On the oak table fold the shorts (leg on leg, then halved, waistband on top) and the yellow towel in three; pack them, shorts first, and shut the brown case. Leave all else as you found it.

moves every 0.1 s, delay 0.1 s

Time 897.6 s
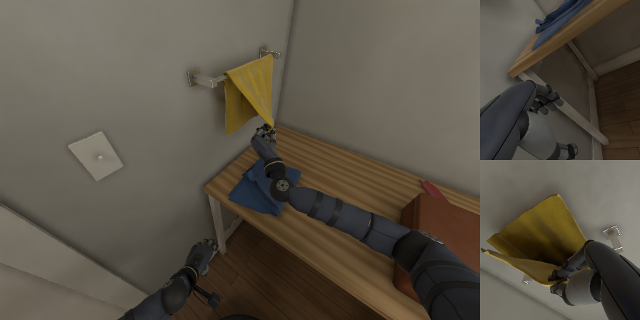C544 R529590379542470586409489541000t514539625i524548625m506550626r490543556l478542551e598606284 L474688308508597524472525407062t515492624i521415625m504415625r487414622l472412609e405629221 E506543

R509486493496500509500
R509485493496501509500
R508485493496501509500
R508485494496500510500e507493500
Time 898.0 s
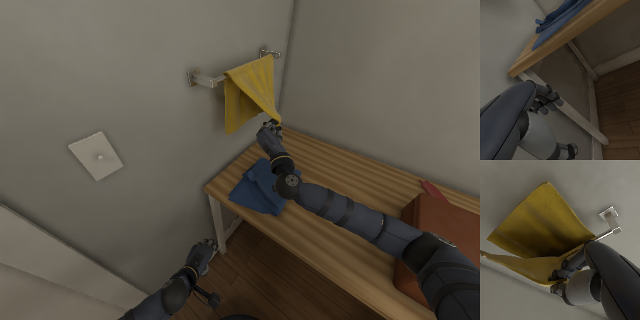C544 R532584376546481587411480542000t514539625i524548625m506550626r490543556l478542551e600605283 L474688308508597524472525407062t515492624i521415625m504415625r487414622l472412609e405629221 E506543

R508486495496500510500
R508486495496500509500
R507486495496500509500
R507485495496500509500
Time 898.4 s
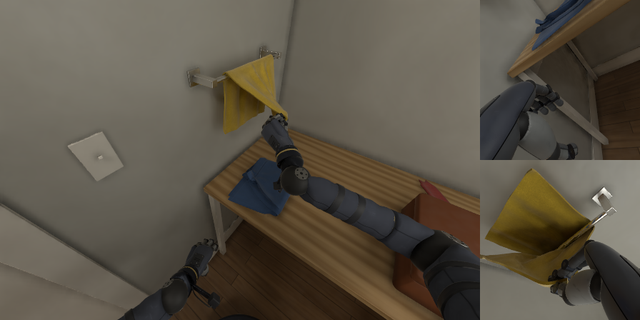C544 R536579374547493588415471543000t514539625i524548625m506550626r490543556l478542551e603602283 L474689308508597524472525407062t515492624i521415625m504415625r487414622l472412609e405629221 E506543

R507486495496500510500
R506486495495500510500
R506485496495500509500
R506485496496500509500
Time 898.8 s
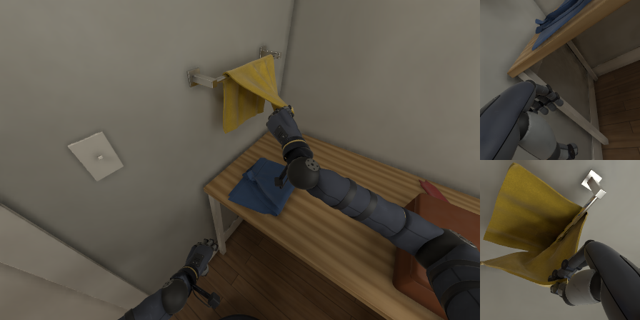C544 R538573372547506588419462545000t514539625i524548625m506550626r490543556l478542551e604600284 L474689308508597524472525407062t515492624i521415625m504415625r487414622l472412609e405629221 E506543

R506486496496500509500
R505485496496500510500
R505485497496500510500
R505485497496500509500
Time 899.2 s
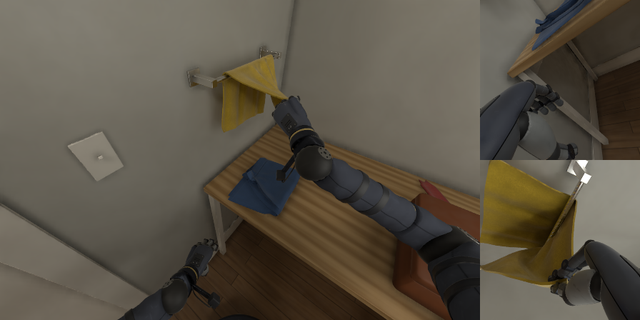C544 R541568371545517587425454548000t514539625i524548625m506550626r490543556l478542551e605598285 L474689308508597524472525407062t515492624i521415625m504415625r487414622l472412609e405629221 E506543

R505485497496500509500e502490505
R505485497496500510500
R504488497496500508500
hold
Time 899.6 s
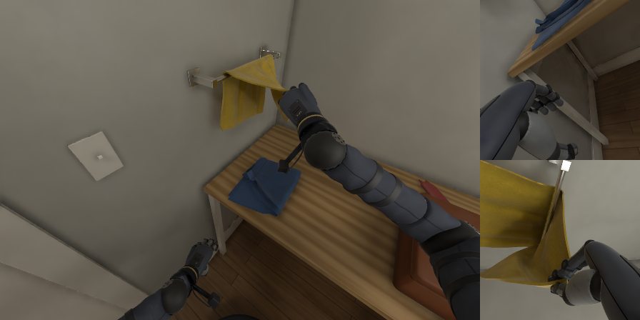C544 R543562370542529586432448551000t514540625i524548625m506550626r490543556l478542551e605594287 L474688308508597524472525407062t515492624i521415625m504415625r487414622l472412609e405629221 E506543

hold
R500500500
hold
hold
